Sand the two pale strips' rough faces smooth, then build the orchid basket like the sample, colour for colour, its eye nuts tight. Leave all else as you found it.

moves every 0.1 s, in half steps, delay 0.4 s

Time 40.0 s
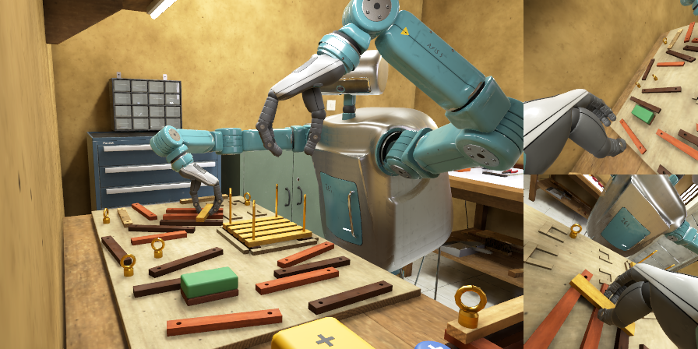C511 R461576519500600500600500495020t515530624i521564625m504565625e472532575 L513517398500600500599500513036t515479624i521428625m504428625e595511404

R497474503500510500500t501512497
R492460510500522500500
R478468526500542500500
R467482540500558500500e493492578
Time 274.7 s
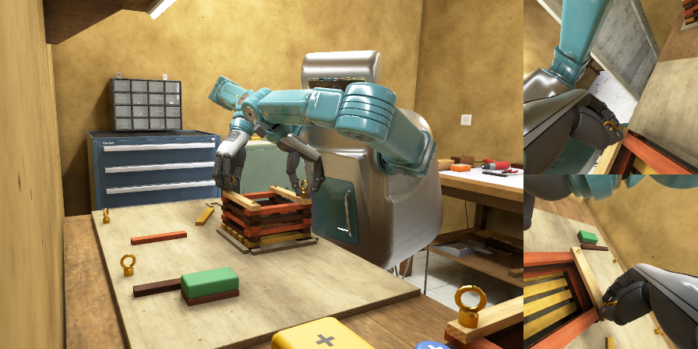C511 R482551487499600501445500417011t515534624i521557625m503561626e470492576 L526550473500600500400500497010t517465624i522442625m503438625e548504425

R495500503500406500500i500513500m501511498e477568495 L502500498500406500500t499510500i499488500m501490499
R494498501500404500500i500508501m501506499 L504498499500406500500t499508500i499490500m501496500
R492504500502402500500t500497500m500501500 L502500498500404500500i500497500m500501500e589502468
R496500499500400500500 L504500501500402500500i500501500
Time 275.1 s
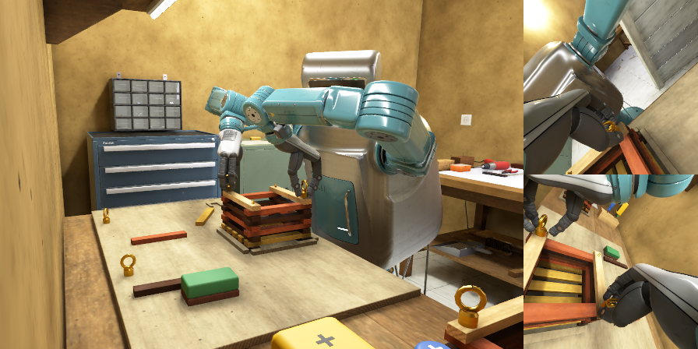C511 R482551489500600501493501400017t515531624i521561624m503565626e466500582 L526550473500600500415500447018t517468624i522437625m503433625e555504420

R500500500500400500500e511528423 L507500504502402500500m500502500
R498504498500408500500t500507500i500495500m500496500 L505502505502410500500t500493500i500503500m500504500
R501502496500420500500t500512500i500490500m500490500 L503500507502422500500t500489500i500508500m500509500e568498497
R502502498500444500500t500512500i500488500m500488500 L503500507502446500500t500489500i500510500m500511500
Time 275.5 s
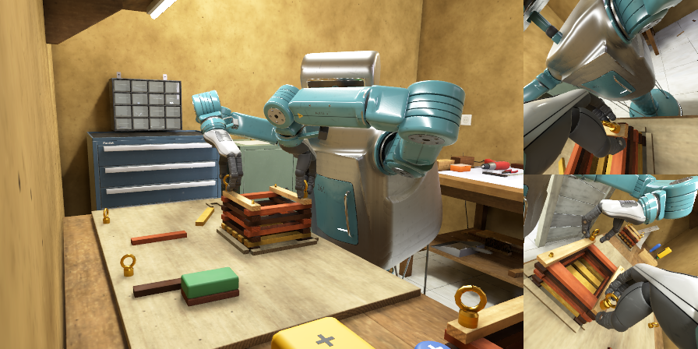C511 R481550489499600501559501419034t515523624i521571625m504572625e462513578 L527550472500600499470499405035t515477624i521427625m504428625e572504413

Rt500501500i500497500m500495500 L501500504500476500500t500496500i500510500m500510500
R500500500502494502500t500502498i500500499m500502499 L500500502500494500500t500497500i500503500m500504500
Rt501507497i500498498m501502499 Lt500499500i500504500m500499500
Rt501513496i500494498m501499499 L500500498t500498499i500501500m500501499
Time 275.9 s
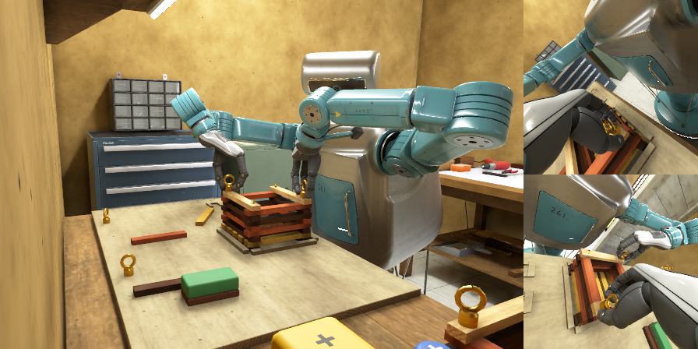C511 R481551488500600500595500469019t515531624i521564625m504566625e465518561 L528550474500600500530500405021t515470624i521433625m504434625e590504410

Lt500493498i500504499m500504499
R502498500500504500500i499495499 L500500500500504500500t501491497i499505498m500505498
R502498498500522500500t501511497i499494498m500498499 L501500496500522500500t500493498i499504499m500504499
R500498500500544500500 L501500496500544500500t500492498i500504499
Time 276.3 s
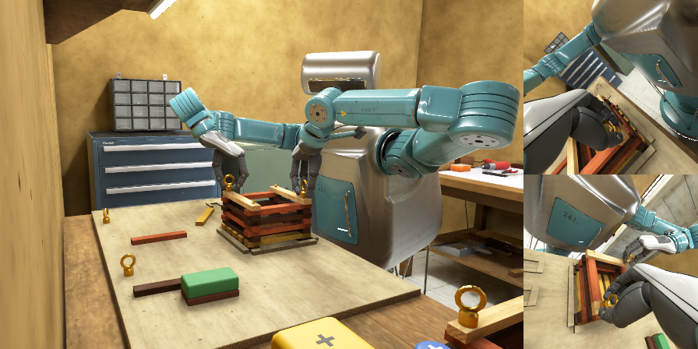C511 R481551488499600501597501475015t516533623i521561624m504564624e466518558 L528550474500600500536500407013t515467625i521439625m504438625e592504410

R498500500498564500500t502509498m500499500e480490565 L499498496500564500500t500492497i500505498
R498500500498578500500t502506499i500496499 L497500495500576500500t499493498e432492510
R500498500500584500500t502507498i500495499 L497500497498582500500m501504498
R500498500500584500500t502508497i499494498 L497500497498584500500
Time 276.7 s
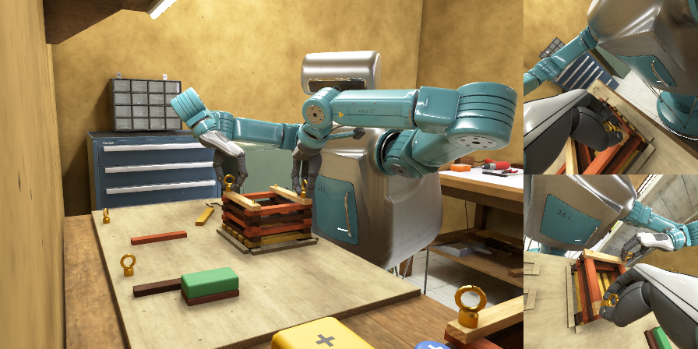C511 R481551489499600501594501465011t515535623i521560624m505562624e466518560 L528551474500600500526500403011t516466624i521440625m504440625e591505410

R500500500498582500500t502510497i499492498m500497499 L498498500500584500500t498492498m501505498e421496524
R500500500498584500500 L498498500500584500500t498494498m501504498
R500500500500584500500t501510497m500496499 L498498500500582500500i500503499e430494532
R500500500500584500500i499492497 L498500500500582500500t499492497i500504499m500505498
